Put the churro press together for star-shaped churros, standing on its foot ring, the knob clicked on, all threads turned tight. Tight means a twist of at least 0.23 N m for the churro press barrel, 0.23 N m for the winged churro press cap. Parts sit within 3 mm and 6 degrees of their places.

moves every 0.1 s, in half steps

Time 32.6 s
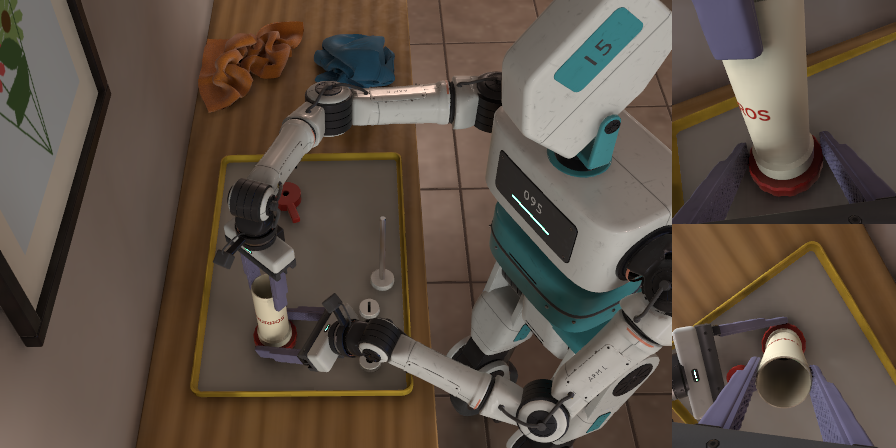C550 R458814467500600500435500576056e487761535 L456846468422550539545500590085e576823413

R500502500498608499500
R500502500498608499500
R501502498500610500500
R501502498500610500500
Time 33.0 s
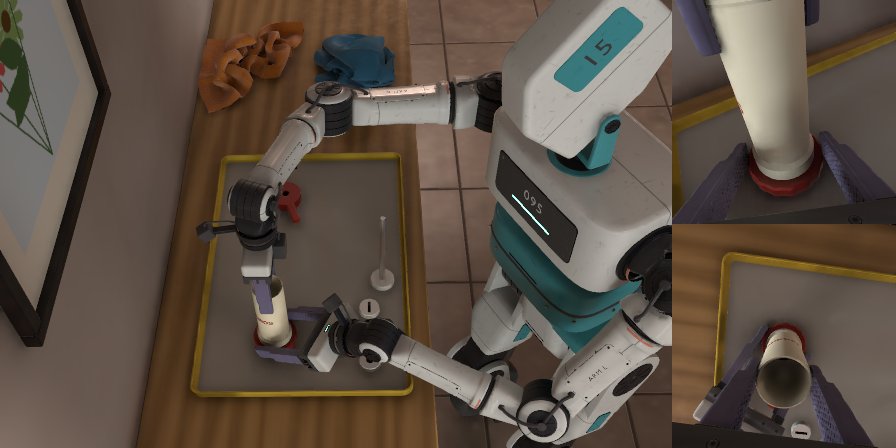C550 R458814467500600500513500599056e487761535 L456846468422550539544500590085e576823413

R501502498498608499500
R500502500498608499500
R501502498500608500500
R501502498500604500500
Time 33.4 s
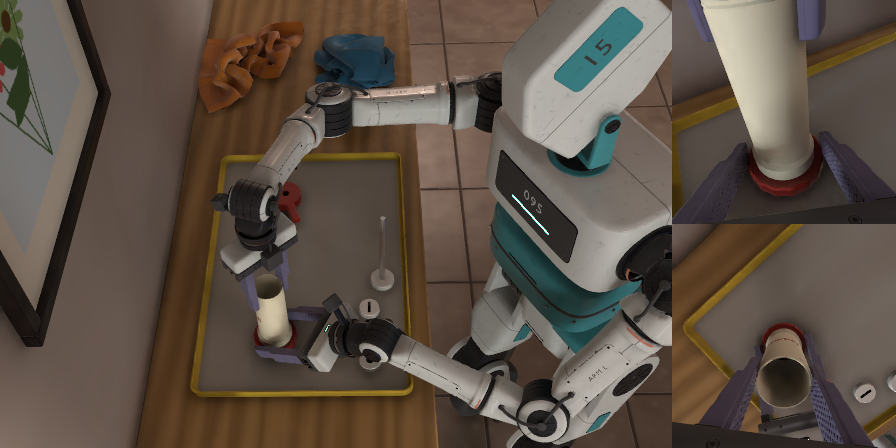C550 R458814467500600500581500558056e487762534 L456846468422550539545500590085e576823413

R501502498500582500500
R500502500498554499500
R498502499498528499500
R500502497500512500500
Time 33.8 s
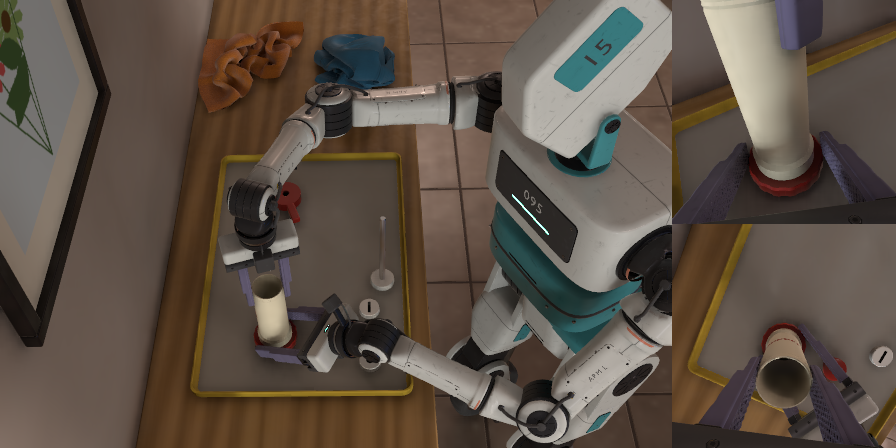C550 R458814467500600500596500528056e487762535 L456846468423550540546500589085e576823412

hold
hold
R498502499497504500520
hold
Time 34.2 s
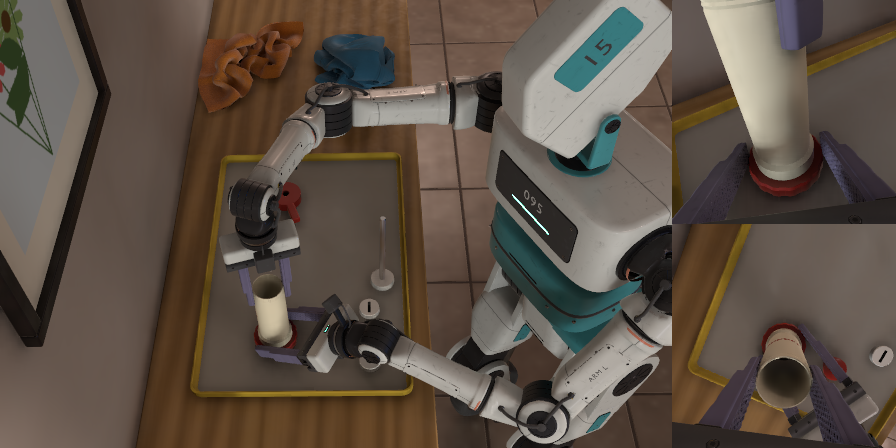C550 R458814467500600500596500528056e487762535 L456846468423550540546500589085e576822412

hold
hold
hold
R499500502500502500500
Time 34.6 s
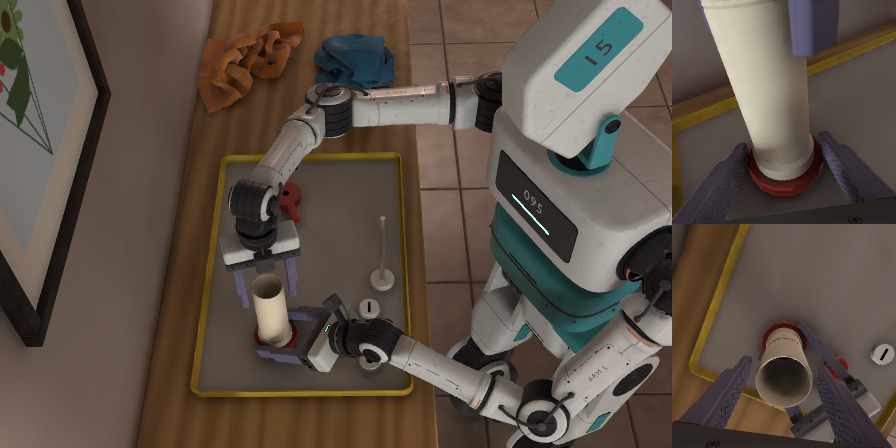C550 R458815467500600500596500527076e487762535 L456846468423550539545500589085e576823412

R500496500500498500500
R498470499498486499500
R502444501496470499500
R518438513493444500500
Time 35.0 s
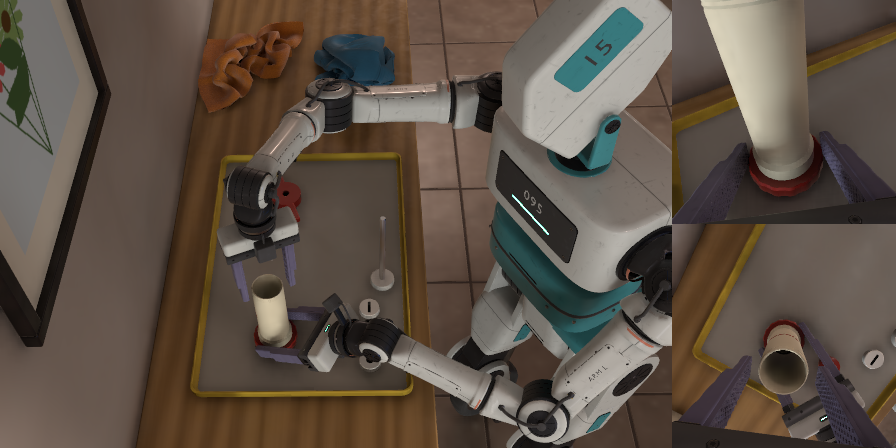C550 R459806467500600498590501543076e487759535 L456846468423550539545500589085e576823412

R534446524490422500500e501466550
R545460534489410502500e505472570
R553472540488406504460
R558480543487404505500
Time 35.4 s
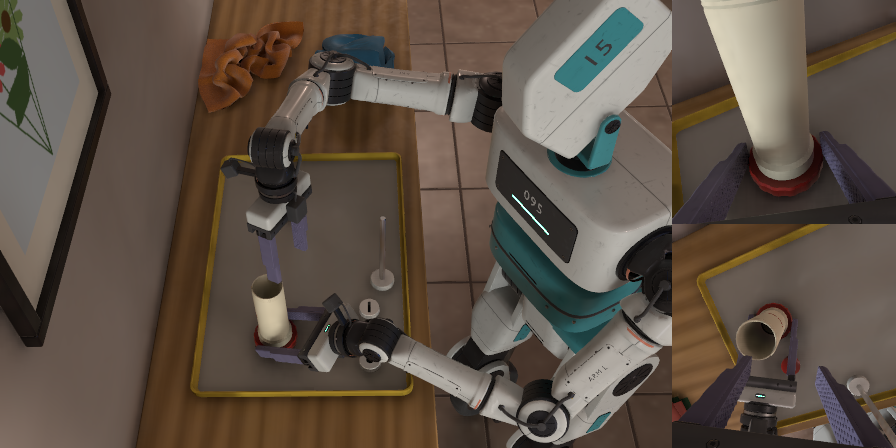C550 R469798475502599489542509590076e488755549 L456846468423550539545500589085e576823412

R559486544485402507500
R560490543484402508500
R562490544485404511500
R561492546485404514500
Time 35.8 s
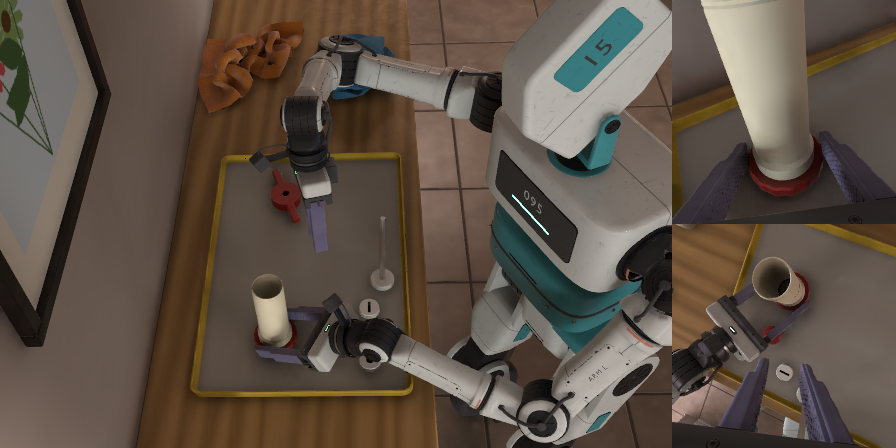C550 R483795485504598480468521592036e491759565 L456846468422550539545500590085e576823413

R561492546484404516500
R562494544483406517500
R562494544482406519500
R559494544482406522500
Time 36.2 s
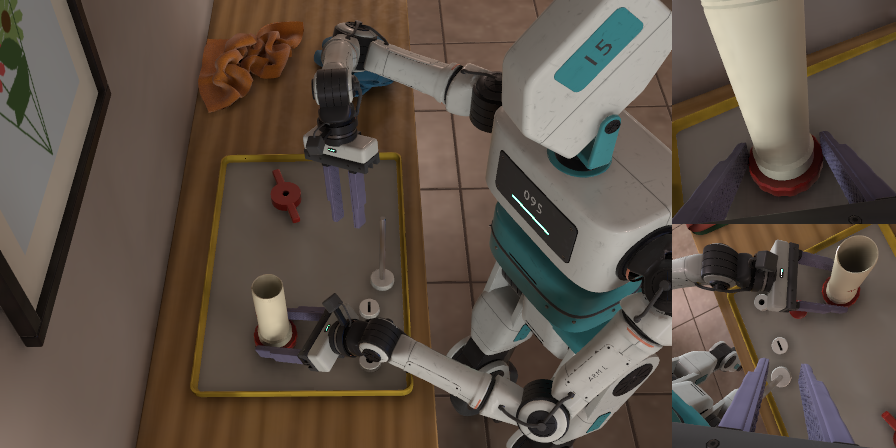C550 R497794495507595471412520544036e498762580 L456846468422550539545500590085e576823413

R559494544481408523500
R555496539481414523500
R548502532484424523500
R533512516487444518500
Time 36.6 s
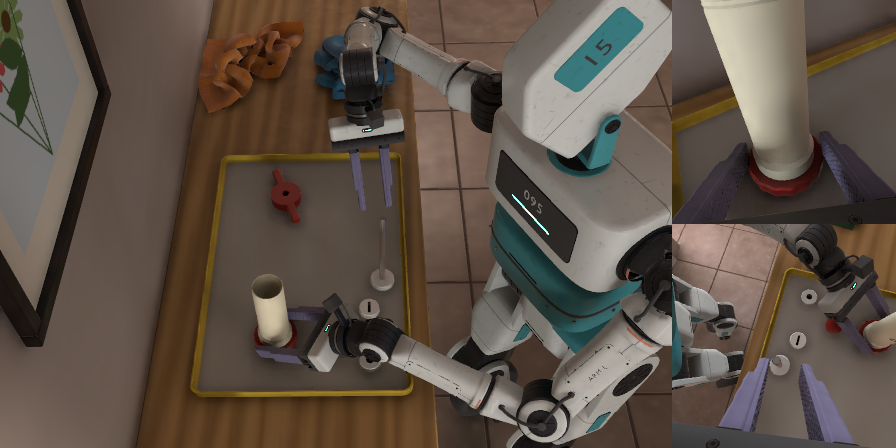C550 R509793503510593463402504483036e509764594 L456846468422550539545500590085e576823413

R519520501493464510500
R508516496498482503500
hold
R497500500500500500500
R497500500
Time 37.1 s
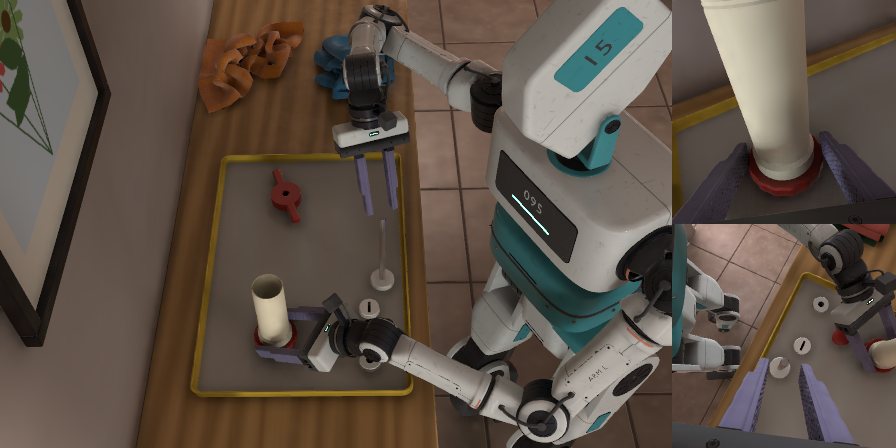C550 R510796503511592463404500471036e511764596 L456846468422550539545500590085e576823413

R498504499
R503520492
R506538485e499500502
R506546482
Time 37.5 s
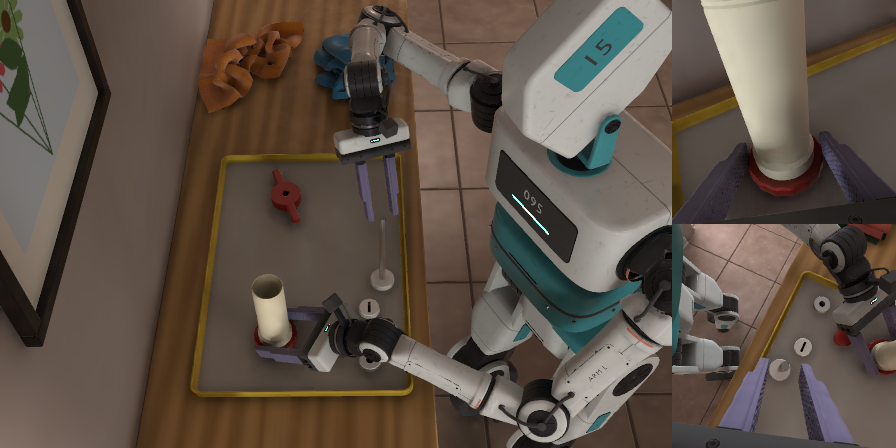C550 R511800501511592463404500471036e511765596 L456846468422550539545500590085e576823413

R506546482
R504542483
R502534487500500500464
R503518492
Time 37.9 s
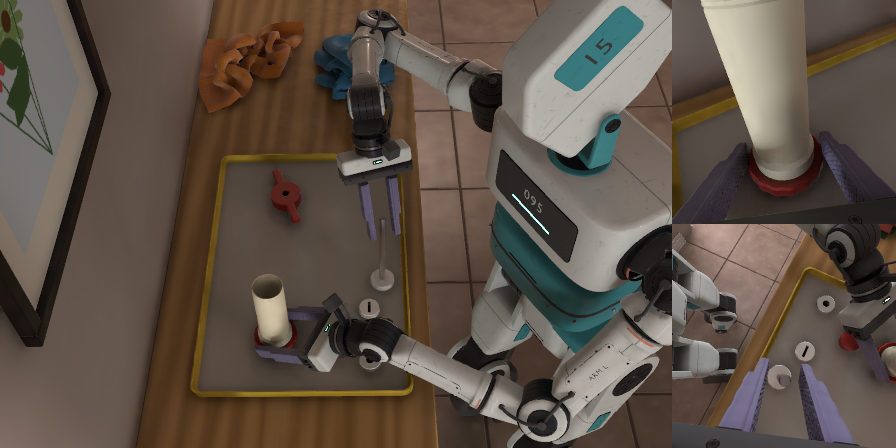C550 R512809497511592463404500471036e510767595 L456846468422550539544500590085e576823413

R501506498
hold
hold
hold
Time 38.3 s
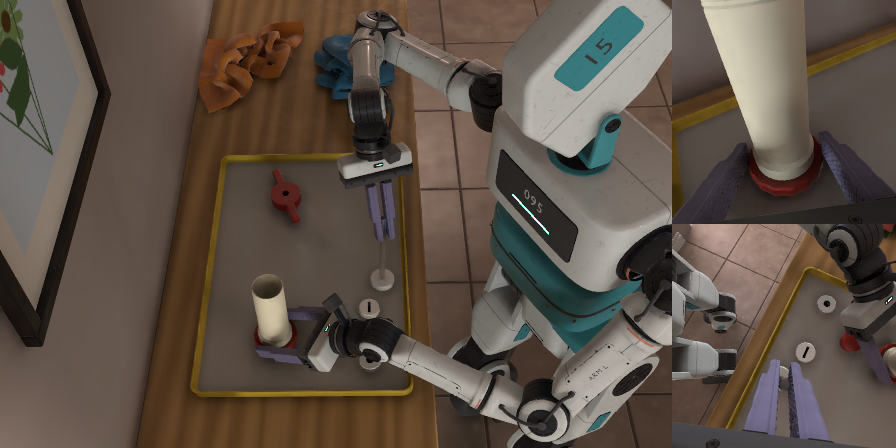C550 R512810497511592463404500471011e510767595 L456846468422550539544500590085e576823413

R498496499500502500500
R495480497500504500500
R487462494502508501500
R470450484503518500500
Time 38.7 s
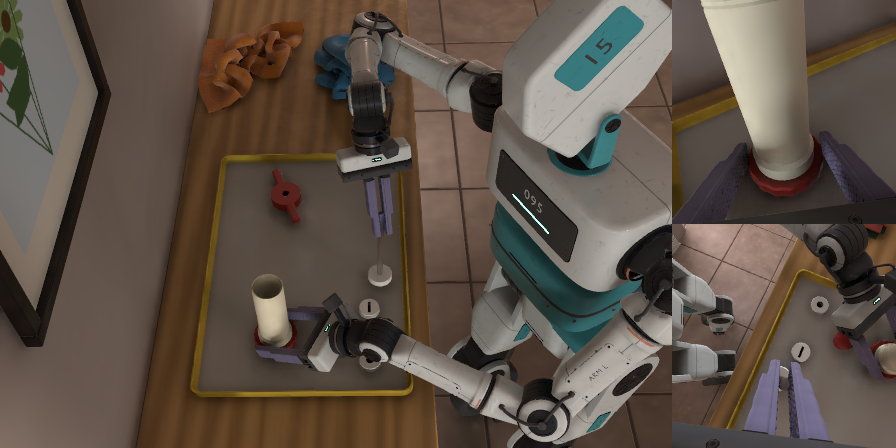C550 R510804496509593463403500477011e508766593 L456846468422550539544500590085e576823413

R451440472506528499500
R437434465506534499500
R430432460506538499500e455472432 Le499502502
R428434459504540501500e461466431
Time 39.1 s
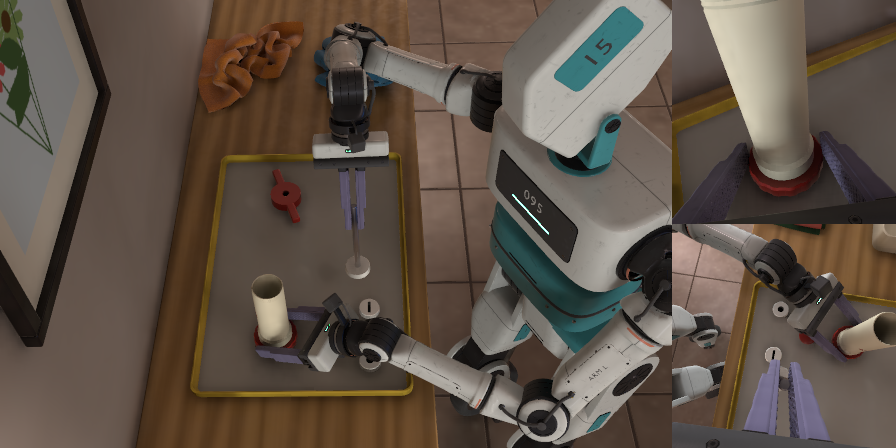C550 R496790488501594466400502503011e498762579 L456846468422550539544500590085e576823413

R428432459505540503500e467462430
R428432459503540502500e474458433
R428434459500540503500e484450442
R426434460499540504500e493442448
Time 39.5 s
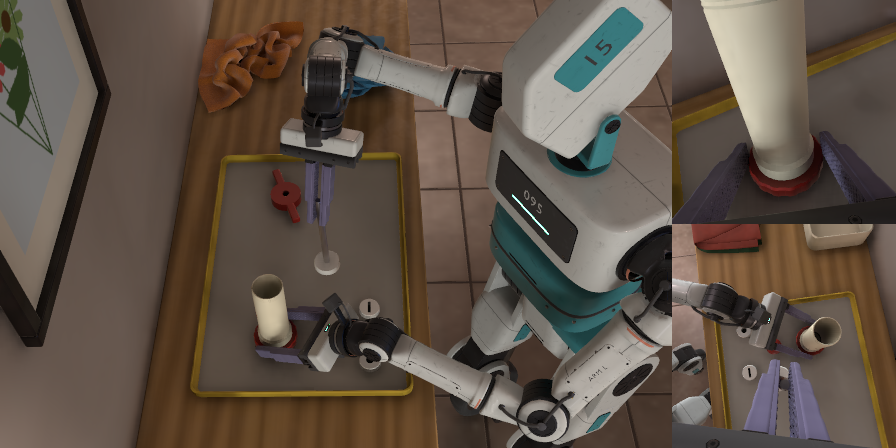C550 R480775479490595470406501534011e492753564 L456846468422550539544500590085e576823413

R426434460499542504500e500434448
R424436458498544503500e505432447
R422442457495546507500
R424458458494550508500
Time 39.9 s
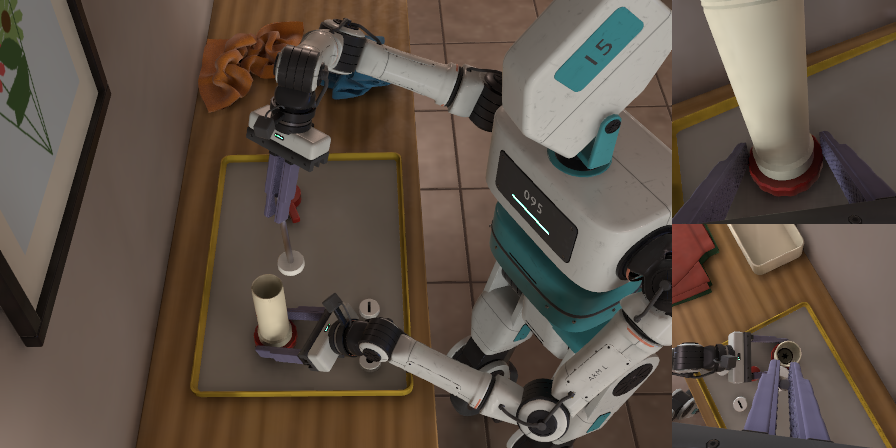C550 R464761470478594475423499564011e492739551 L456846468422550539544500590085e576823413

R431478463493550507500
R451508475494540505500
R474534489494528505500
R490530497495514504500
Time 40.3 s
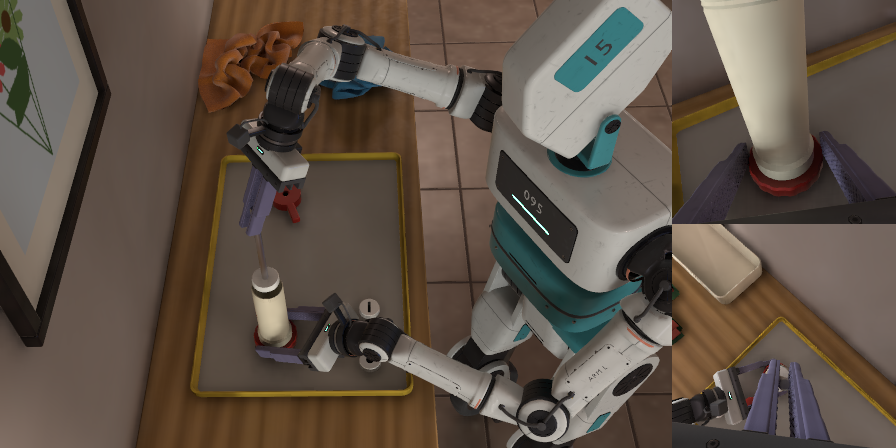C550 R455764465467592478444500583011e492737544 L456846468422550539544500590085e576823413

hold
hold
hold
R501508498
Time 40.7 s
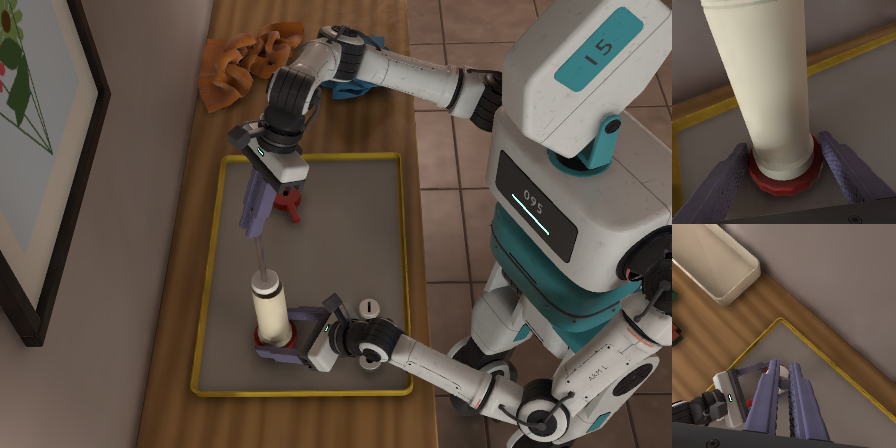C550 R455764465467592478444500583011e492738545 L456846468422550539544500590085e576823413

R503514500
R503514500
R500510500
R500510500
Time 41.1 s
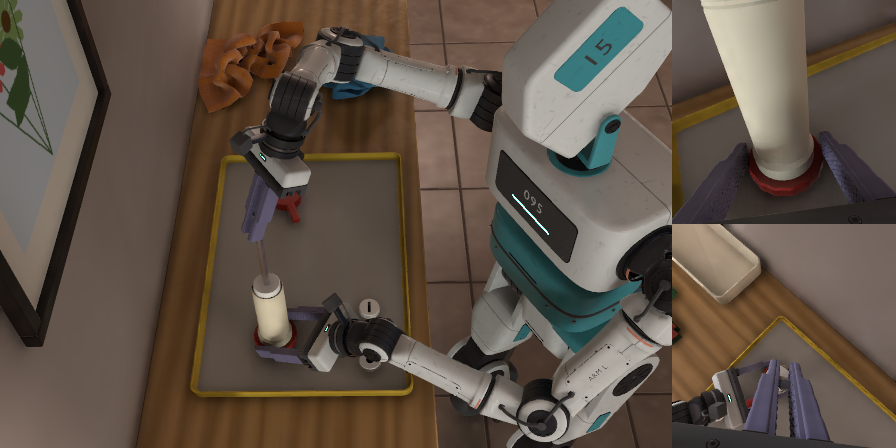C550 R455767465467592478444500583011e491739546 L456846468422550539544500590085e576823413

R500510500
hold
R498502499501500498500
hold
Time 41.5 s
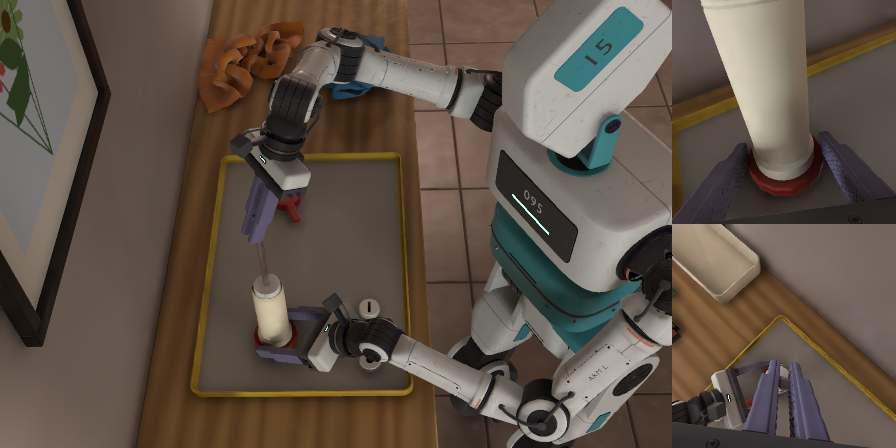C550 R455768465468592478444500583011e491740546 L456846468422550539544500590085e576823413

R500502500
R500506500
R500532500
R500560500
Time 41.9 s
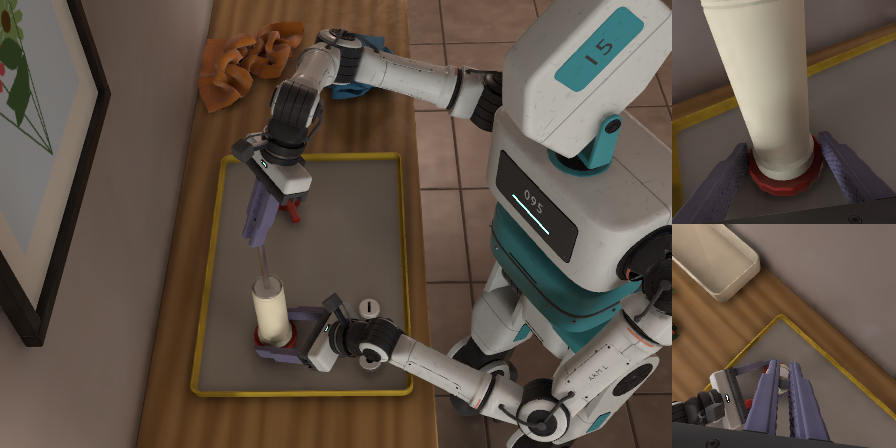C550 R456772465467592478444500583011e491741546 L456846468422550539544500590085e576823413

R499584502
R497596500
R498602499
R500600500
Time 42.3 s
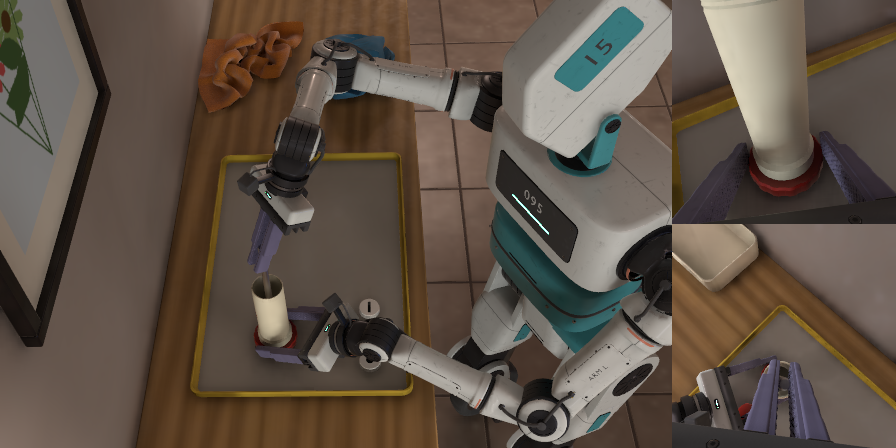C550 R455791465467592478444500583011e489750551 L456846468422550539544500590085e576823413

R500586500
R500566500
R500540500
hold
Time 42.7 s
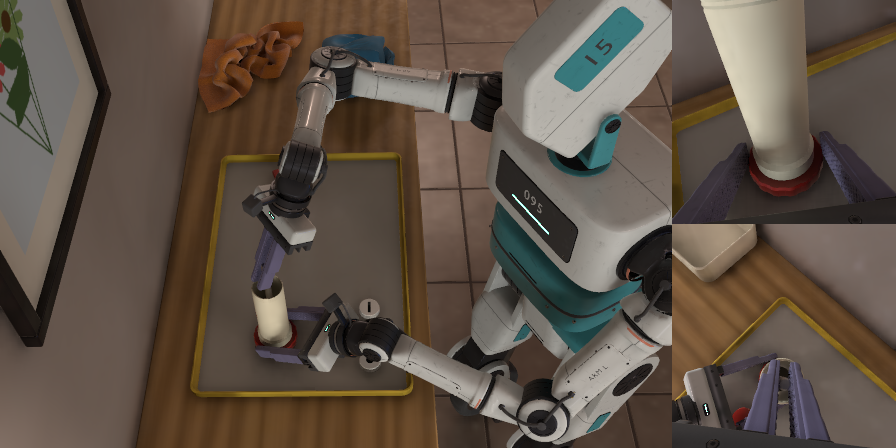C550 R455801465467592478444500583011e488756553 L456846468422550539544500590085e576823413

hold
R500510500501500498527
hold
hold
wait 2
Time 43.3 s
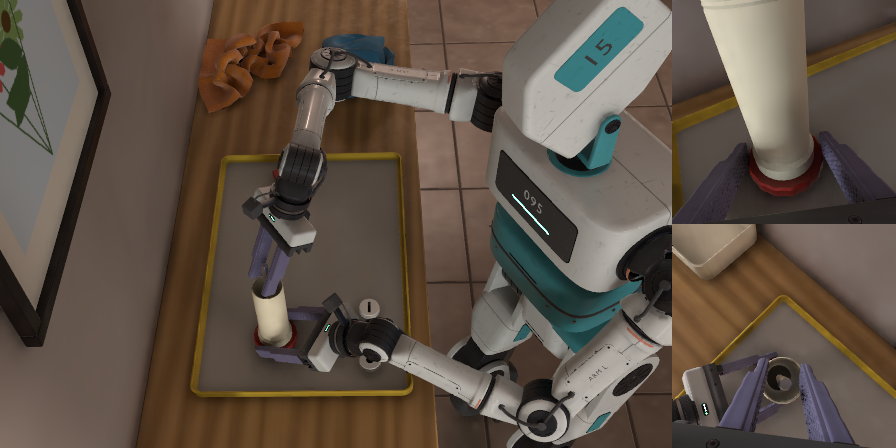C550 R456803465468592479444500583038e488756553 L456846468422550539544500590085e576823413

hold
R503486502
R511464508500498500500
R520456524503494500500
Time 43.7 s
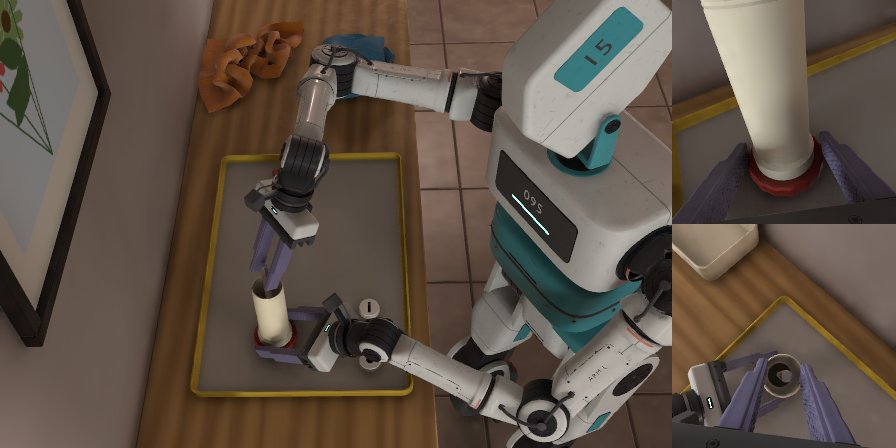C550 R458797467468592478443499582038e489755553 L456846468422550539544500590085e576823413

R524468542506488499500e510478531
R528490561511480498500
R531516581515474496500
R533534592515470496540
